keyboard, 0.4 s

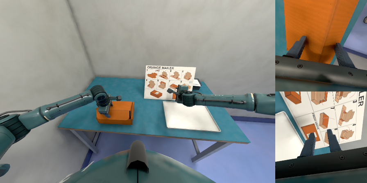R 286 442 497, 13 50 86, 9 -87 49, 30. L -184 501 369, 1 97 23, -4 23 -97, 70. Base. Head 0 42. Camera 629, 0 67 74, 100 0 0

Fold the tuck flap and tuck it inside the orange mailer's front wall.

L> d1 r9 w4 i1 x1
